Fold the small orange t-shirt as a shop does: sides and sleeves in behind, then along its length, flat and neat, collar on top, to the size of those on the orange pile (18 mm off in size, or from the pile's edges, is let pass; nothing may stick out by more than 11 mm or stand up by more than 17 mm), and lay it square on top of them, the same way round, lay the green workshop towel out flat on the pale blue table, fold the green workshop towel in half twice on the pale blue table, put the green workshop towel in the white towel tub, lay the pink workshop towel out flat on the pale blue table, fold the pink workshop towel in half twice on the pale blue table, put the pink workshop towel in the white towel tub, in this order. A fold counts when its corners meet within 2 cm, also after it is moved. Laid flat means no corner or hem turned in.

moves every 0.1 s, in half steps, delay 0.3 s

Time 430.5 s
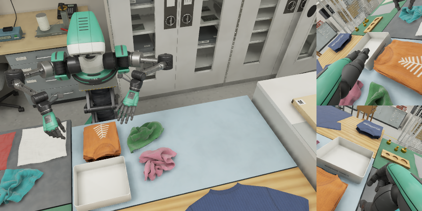C546 R376770462530595502523494403020t515522624i515572625m506544574r490540566l479540559e292740542 L455771503487599494530509595029t555396574i526357597m504347602r482355598l460377585e512752597

Lt504503502i499502502m500502502
Lt520522514i496510511m499527519r501511510l500503503
Lt520550532i492524520m499573520r503552523l502522516
Lt495577544i491532522m501598484r506592501l512564513
Lt451588536i494526515m503573454r507585460l517577480
Lt446562519m502531458r505545447l512553458
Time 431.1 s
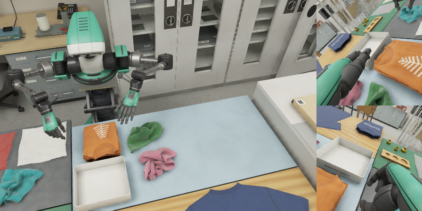C546 R376770462530595502523494403020t515522624i515572625m506544574r490540566l479540559e292740542 L455771502487599494530509595029t569409582i523363604m504366617r483364605l460380588e512752597

Lt460537501l509516464
Lt483516497m500502493l504501486
Lt492506498i499502501l501500496
R507500502500498500500 L505498502500498500500i499501500m500500497
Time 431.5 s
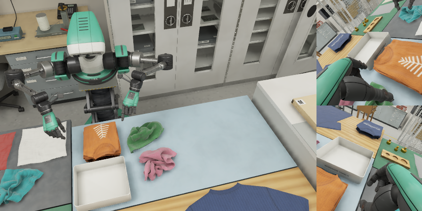C546 R376770462530595502523494403020t515522624i515572625m506544574r490540566l479540559e292740542 L455771502487599494530509595062t527501626i516393623m506456579r490460571l477461568e512752597

R518498504 L514498503500494500500t498499500
R537498508501496502500 L526500507500488500500t499497501i500502501
R551498511501494502500 L538502510501484502500
R564500513503492501500 L545502511501480502500t500494502i500502501
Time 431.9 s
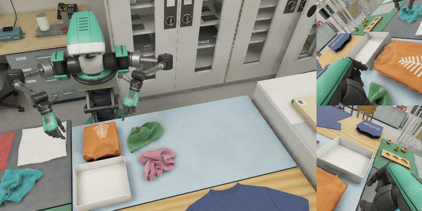C546 R377771462530595502524495403020t515522624i515572625m506544574r490540566l479540559e293740541 L455771503488599494529509595069t516511623i515397625m506457574r490460566l478461560e512752597

R571500514503492501500e544486480 L549504512501478502500t500490502i500508502m500500498r500500498l501500498
R576500515503492501500e549480482 L551506511503476501500t500498500i500503500m500500501r500500499l501500500
R576498515501492502500e551484481 L551508511503476501500t500496501i500503501m501500500l500500499e509500529
R574500515501492502500e551492481 L551510511503476501500t500503499i500494499m500500501r500500501l500500501e504504528
